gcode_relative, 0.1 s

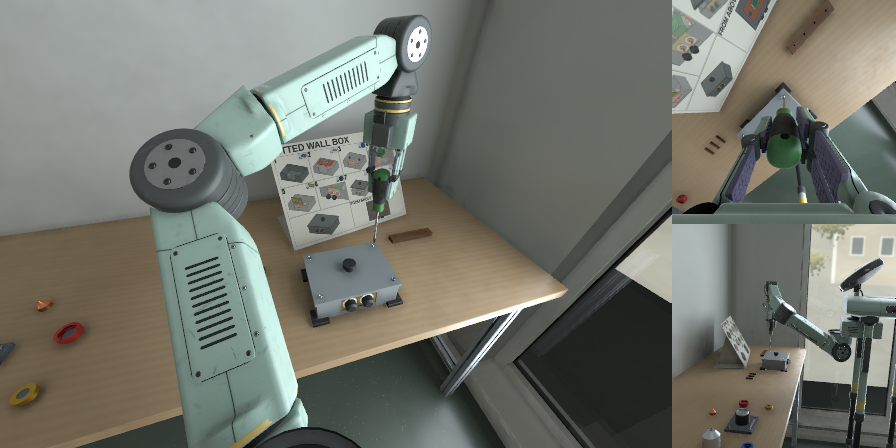R 657 -243 244, 0 0 -100, -70 -71 0, 31. Base. Head -16 37. Camera 239 -23 491, 77 -21 -61, -27 -96 0

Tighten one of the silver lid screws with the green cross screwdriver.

G91 G1 X0.1 Y0.3 Z0.5 A0.0 B0.0 C13.0 S0.0
